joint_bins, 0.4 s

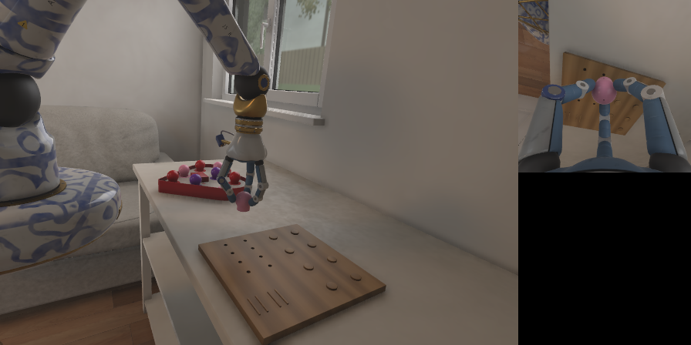R joints 36 35 41 111 -32 46 26, 490 -28 119, 0 0 -100, 100 -6 0, 33, tips 0 -24 146, 20 11 146, -23 13 146. Torso joints 534. Camera 287 -603 352, 36 89 -27, 93 -36 8

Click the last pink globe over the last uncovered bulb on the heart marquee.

80 137 128 114 125 136 162 34 128 128 128 128 128 128 128 127 128 128
